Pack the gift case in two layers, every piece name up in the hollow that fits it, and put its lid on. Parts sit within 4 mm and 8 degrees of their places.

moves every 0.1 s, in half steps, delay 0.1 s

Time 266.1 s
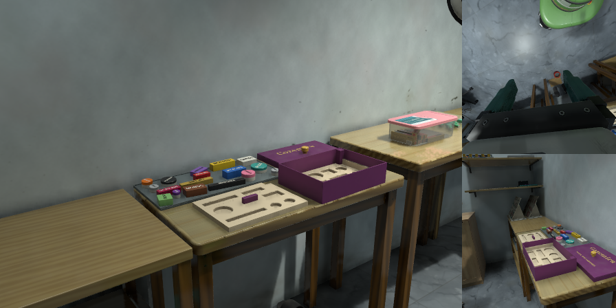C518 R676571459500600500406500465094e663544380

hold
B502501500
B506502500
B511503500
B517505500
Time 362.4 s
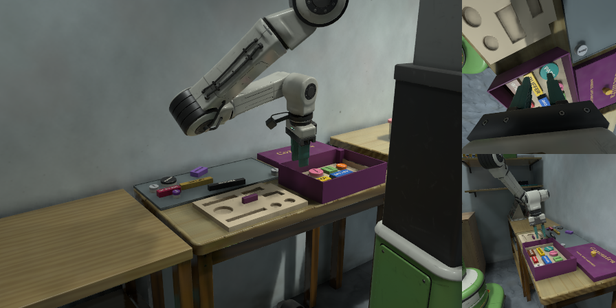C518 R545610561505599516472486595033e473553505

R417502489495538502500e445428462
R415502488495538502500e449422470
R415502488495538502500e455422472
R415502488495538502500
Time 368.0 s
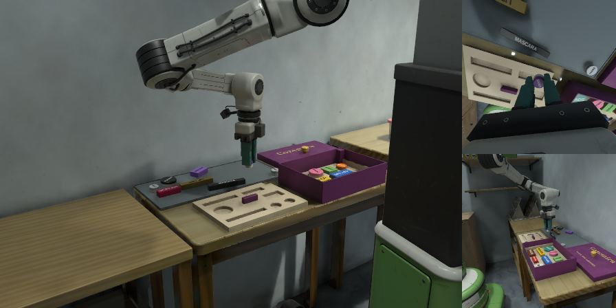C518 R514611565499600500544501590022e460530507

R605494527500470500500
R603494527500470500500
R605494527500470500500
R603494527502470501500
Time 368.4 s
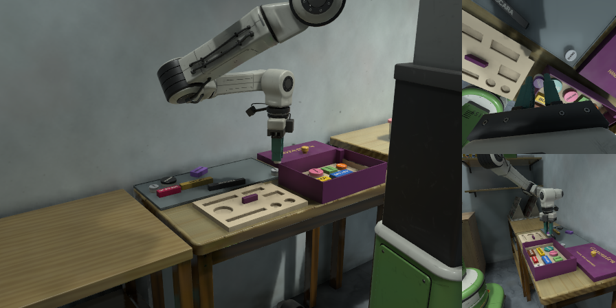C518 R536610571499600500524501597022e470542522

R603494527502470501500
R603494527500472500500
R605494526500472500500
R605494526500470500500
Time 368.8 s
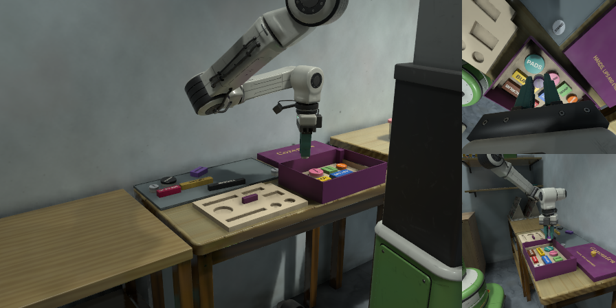C518 R558608576499600500502500600022e485552537

R603494527503470499500
R603494527503472499500e584510563
R603496527500474500500e583492571
R601500526500476500500e587494561
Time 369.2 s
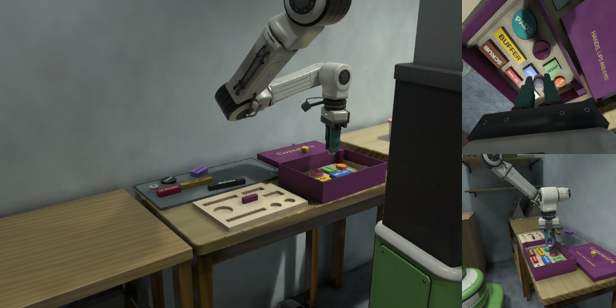C518 R583607583499600500478500598022e509557554

R583508522503484499500
R558518516
R530518510501498498500
R511510504
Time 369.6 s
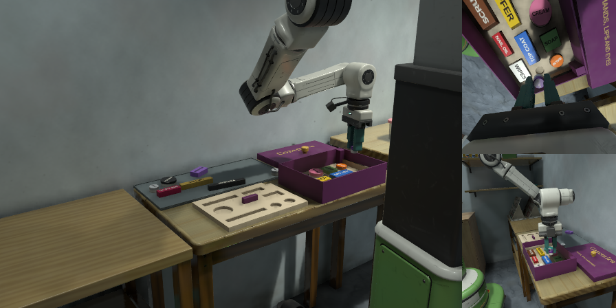C518 R598609586499600500469500595022e520558559

hold
hold
R500518500
R501540498
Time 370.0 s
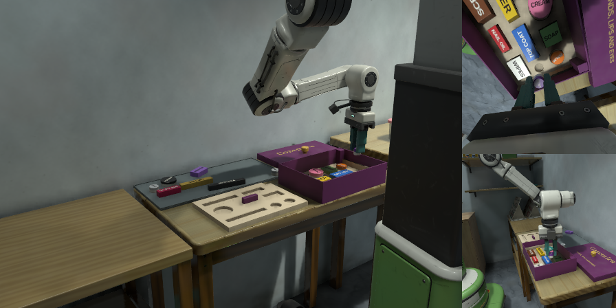C518 R599610587500600500469500595022e521558560

R501556498
R500560500498500499500
R500554500
R500540500
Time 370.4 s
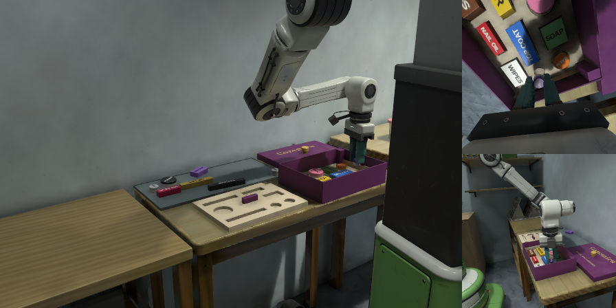C518 R599623587500600499469501595022e523562556

R500528500
R500520500
R500510500
hold
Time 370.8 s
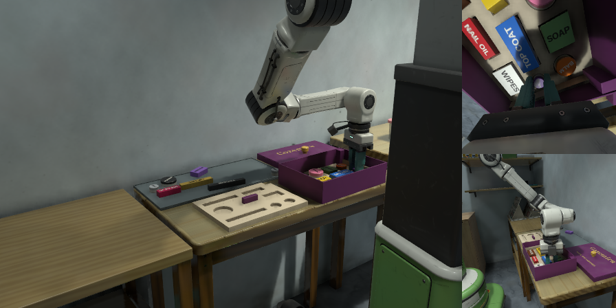C518 R599628587500600499469501595022e523564554

hold
R500498500500500500509
hold
hold
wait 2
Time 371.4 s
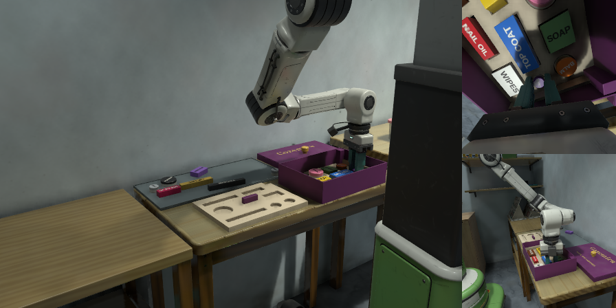C518 R599628587500600499469501595031e523564554

hold
hold
Re504506493
Re508516482
Re511522474
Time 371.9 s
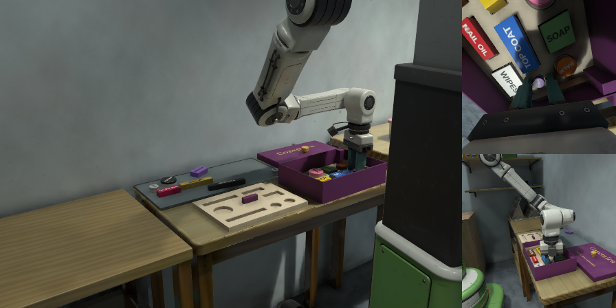C518 R599628587500600499469501595031e523564554

R500488500
R499468497
R490446492500504500500
R474432485500512500500e466480514
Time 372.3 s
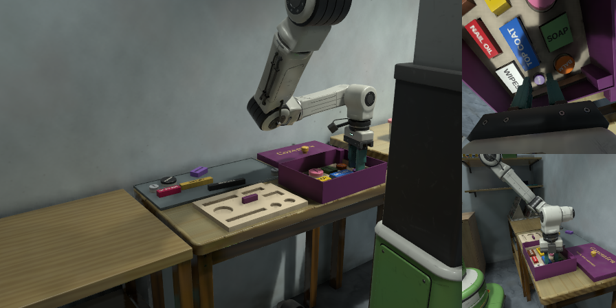C518 R599624586500600499469501595031e524566551

R454434474500524500500
R436446463499532502500
R426458456497536501500
R419468451498538499500e421486460
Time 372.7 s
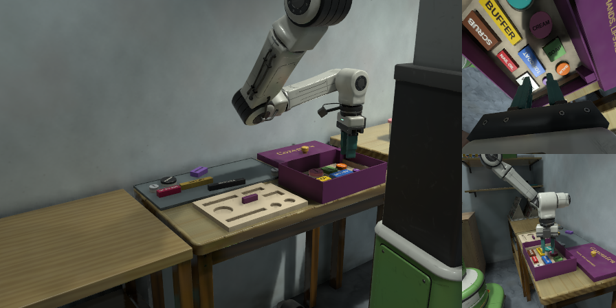C518 R588611580500600499487501599031e514563551

R416476450500538500500e418486451
R416482450500538500500
R416488450499538502500
R414490449497538501500
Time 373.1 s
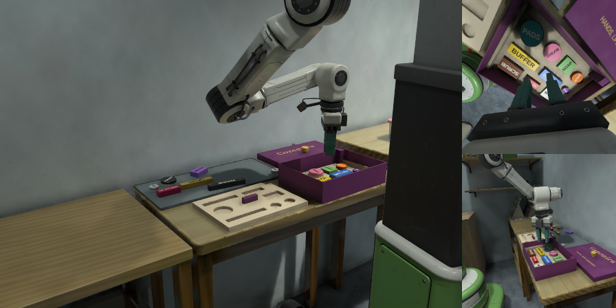C518 R571606570500600500514500599031e496559542

R414490449498536499500
R414490449500536500500
R414490449500538500500
R414490449497538501500
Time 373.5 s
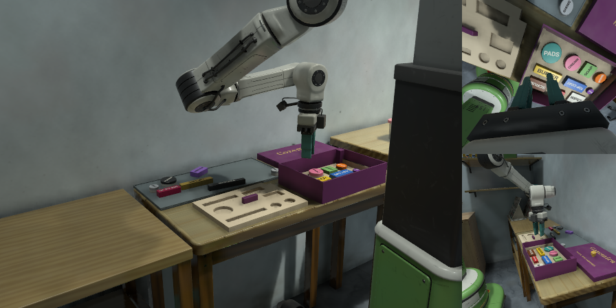C518 R552604559500600500541500591031e478548531

R414490449497536501500
R416490450500536500500
R416490450500538500500
R416488450500538500500
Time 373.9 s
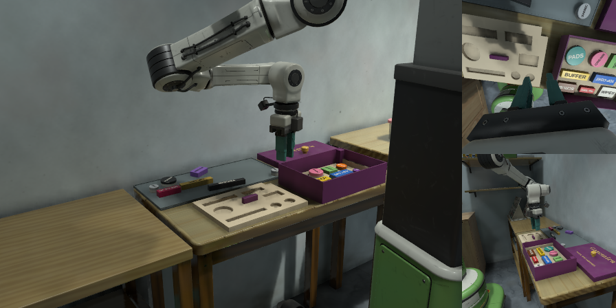C518 R534602549499600500564500577031e462532516

R416490450500536500500e460408408
R414494449500532500500e472412402
R426502458498526499500e489450401
R447514469498514499500e501486418
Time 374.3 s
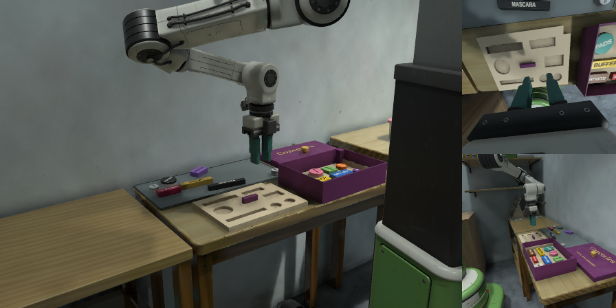C518 R516601538499600500581501559031e454513497

R469518481
R486510493
hold
hold
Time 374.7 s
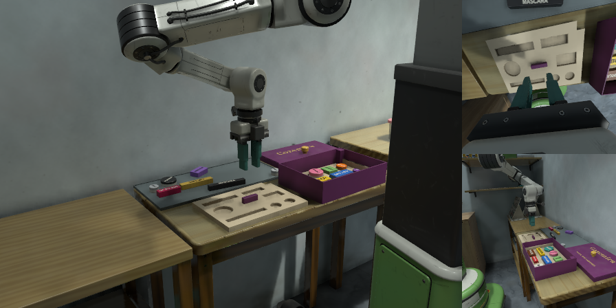C518 R510603535500600500583500555031e454510485

hold
R500512500500500500528
R500524500
R500532500
R500532500
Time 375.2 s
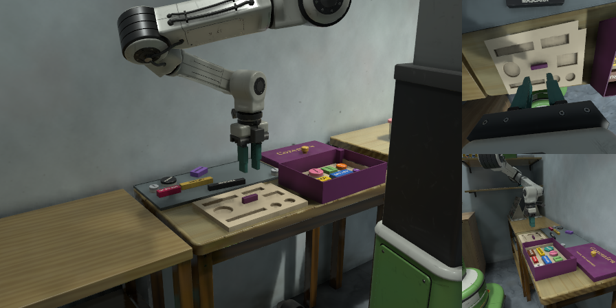C518 R510606535500600500583501556034e454512486

R500532500
R500534500
R500534500
R500534500
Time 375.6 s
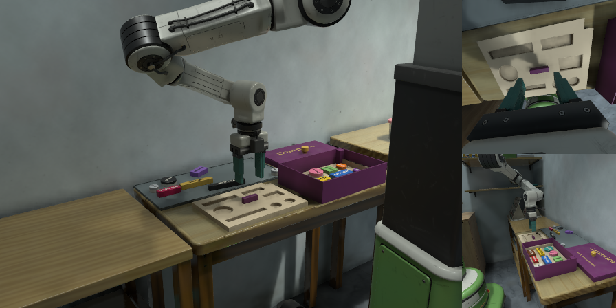C518 R510613535500600500583501555059e455517486

R500532500
R500532500e506524494
R500532500
R500534500
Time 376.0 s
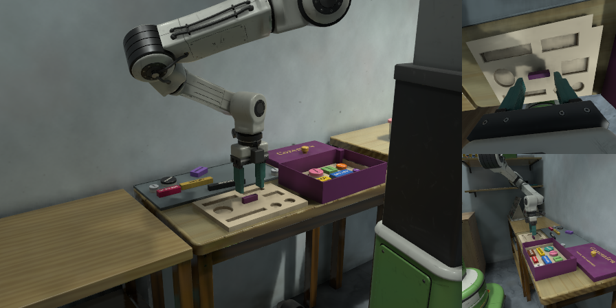C518 R510620535500600500583501555059e456521487

R500532500
R500528500
R500516500
hold
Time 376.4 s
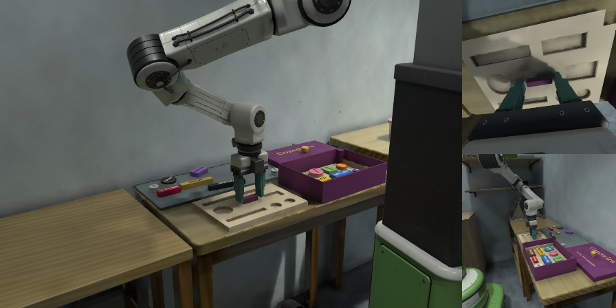C518 R510627535500600500583501555059e458526487

R501500498
hold
R500500500502500501481
hold
hold
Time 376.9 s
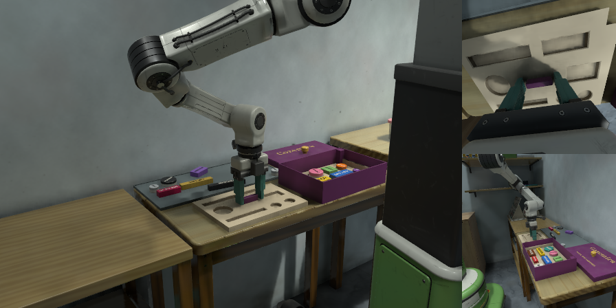C518 R510628535499600500583500556059e458526487

hold
hold
hold
R500496500
R500478500
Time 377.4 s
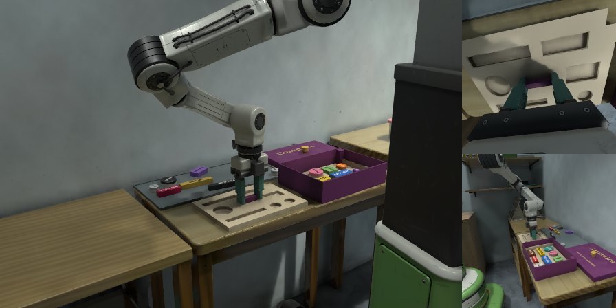C518 R510628535499600500583500556049e458526487

R502456501
R502432501497500501500e487462500
R504418501e487456500
R518420510
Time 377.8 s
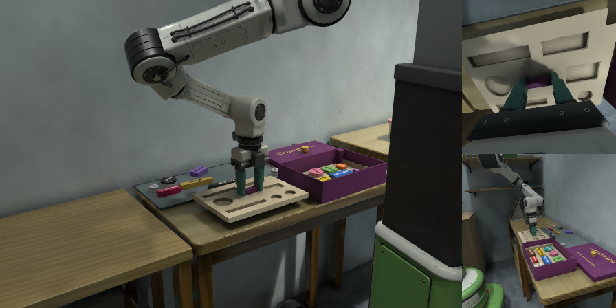C518 R510620535499600500583501555049e456521487

R537434521
R562454536
R580470544
R589484549e525566600
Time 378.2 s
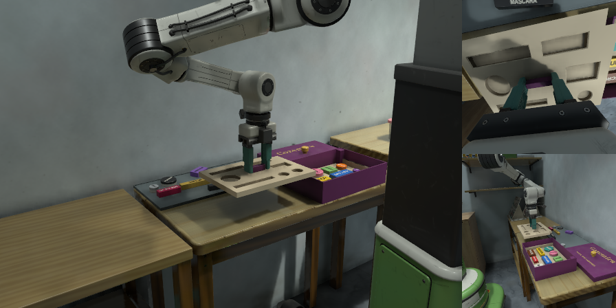C518 R518605539499600499583501556049e455518494

R591494550501502498500e540572600
R592500553
R592502553
R593500551
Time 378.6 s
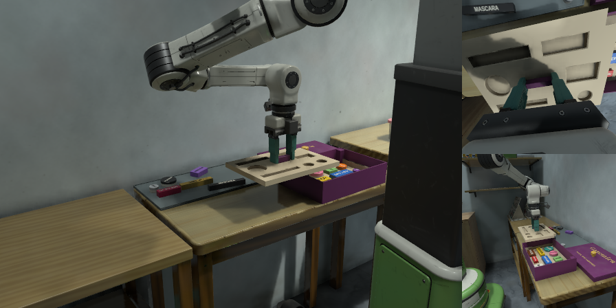C518 R537604550499600499584501555049e463533516

R591500550502500501500
R590502552
R590502552e579542578
R593502551
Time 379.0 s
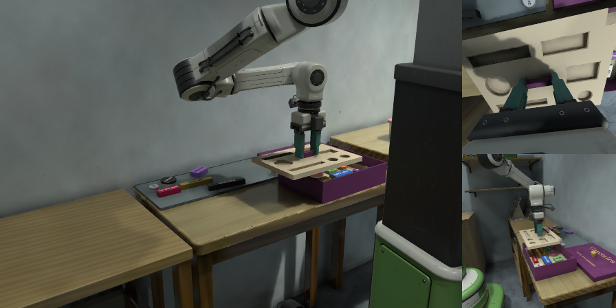C518 R556604561499600500584501555049e477543537

R591502550
R589506549
R583510548
R564518537
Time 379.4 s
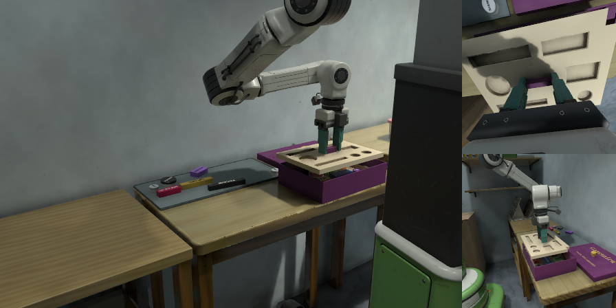C518 R578605573499600499584501555049e500550555

R538522524
R518514510
R505504504
hold
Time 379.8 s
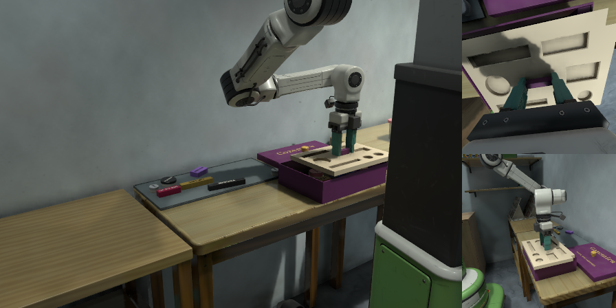C518 R585609577499600500584501555049e505551558

hold
hold
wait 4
R482498496
R469500492
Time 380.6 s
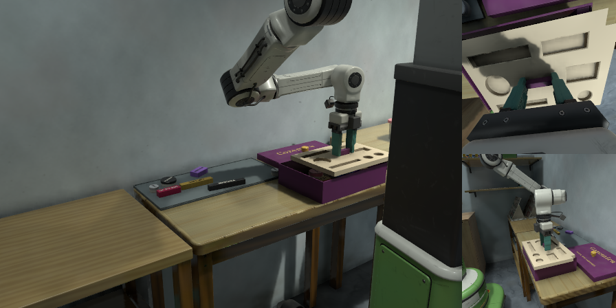C518 R585609577499600500584501555049e505551558

R463502490
R468504489
R477506492
R487508495
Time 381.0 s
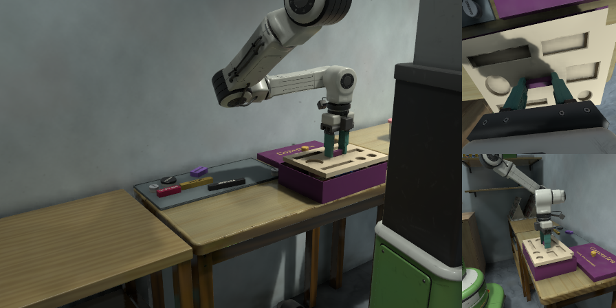C518 R578609575499600500584500555049e499551554

hold
R498500499
hold
hold
hold
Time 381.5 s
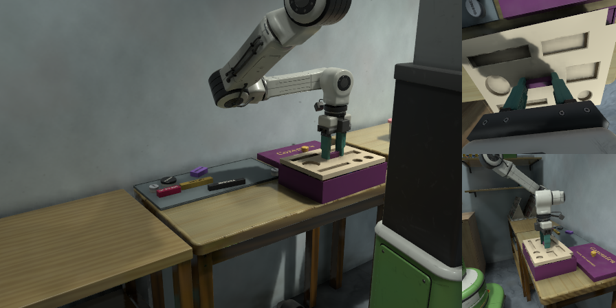C518 R576610575499600500584501555049e497551552

hold
R503500499
R503502499
R500506500
R500506500
R500506500
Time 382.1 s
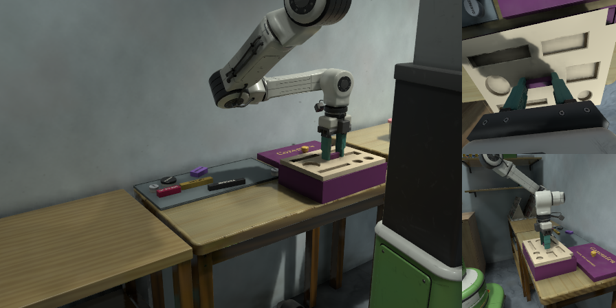C518 R577611575499600500584501555049e497551552

R501506498
R501508498
R500510500
R500510500
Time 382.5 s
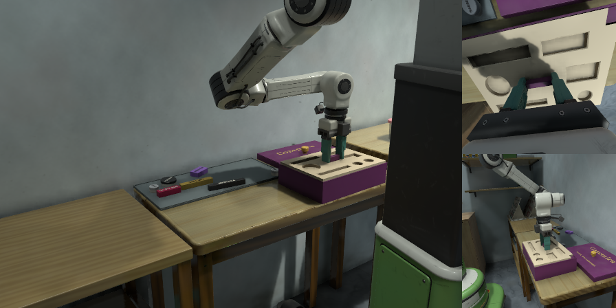C518 R577614575499600500584501555049e498552552

R500510500
R500510500
R500510500
R500510500
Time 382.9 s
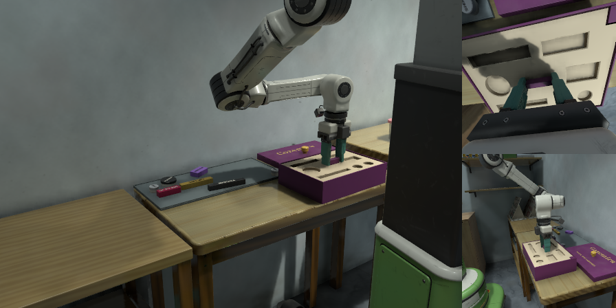C518 R577616575499600500584501555049e498552551

R500510500
R500510500
R500510500
R500512500
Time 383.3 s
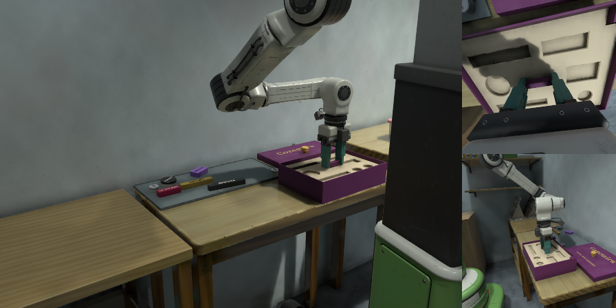C518 R577618575499600500584501555049e498553551

R500510500
R500506500
R500498500
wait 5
R500498500500500500511
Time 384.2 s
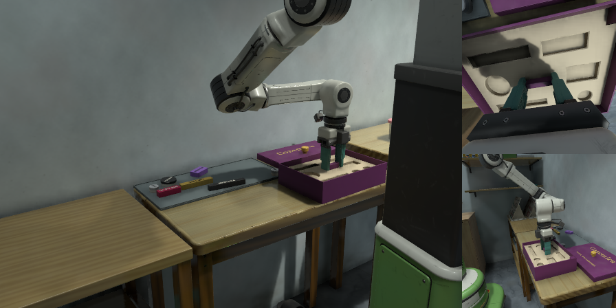C518 R577619575499600500584501555049e498554550

hold
hold
hold
R501500498
hold
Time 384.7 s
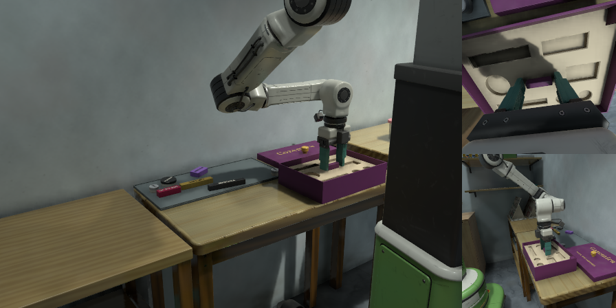C518 R577619575499600500584501555060e498553550

R500492500
R499472502
R497450503
R491430501
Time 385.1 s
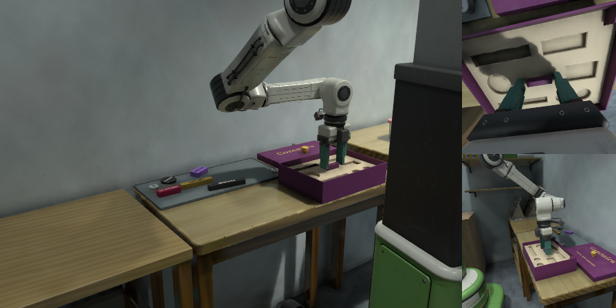C518 R577615575499600500584500555060e497552552

R477428500499496502500
R449442500499488502500
R422462501500480500500
R403480500500472500500
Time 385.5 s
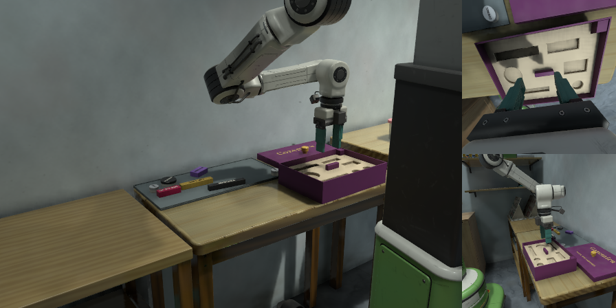C518 R571603575499600500581501558060e493547551

R394496500500468500500
R392506499500466500500
R390510500500466500500
R392512501500466500500
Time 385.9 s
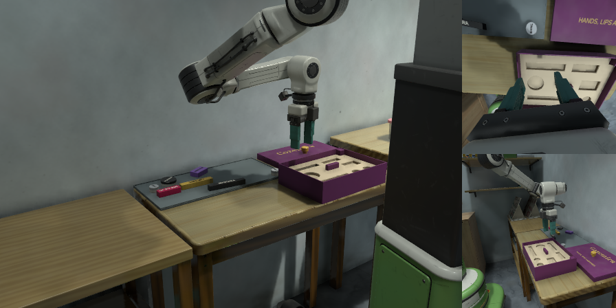C518 R549601575499600500567500575060e477544536

R392512501500466500500
R392512499500468500500
R392512501500468500500
R392512501499466502500
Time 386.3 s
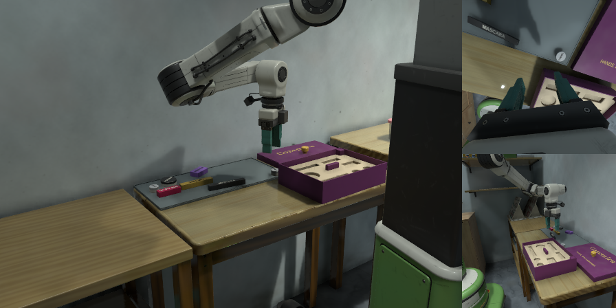C518 R523604575500600500544500590060e466541513

R392512501499466502500
R392512501500466500500
R392512501500466500500
R392512501500466500500
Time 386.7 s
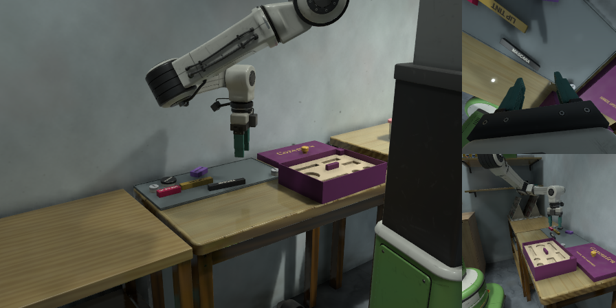C518 R500607576500600500519500598060e463539501

R392512501500468500500
R392512499500468500500
R392512499502466501500
R392512501502466501500
